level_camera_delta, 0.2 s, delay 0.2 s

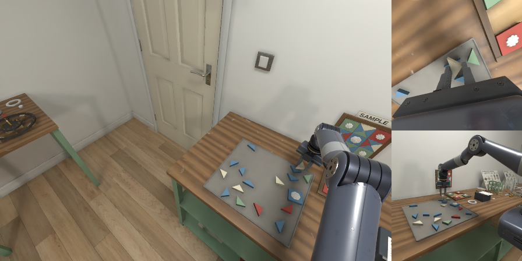R 518 706 486, 2 100 2, 60 1 -80, 27. Base. Camera 771, 0 70 72, 100 0 0

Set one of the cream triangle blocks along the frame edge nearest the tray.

R603503461499465500495 B500500500
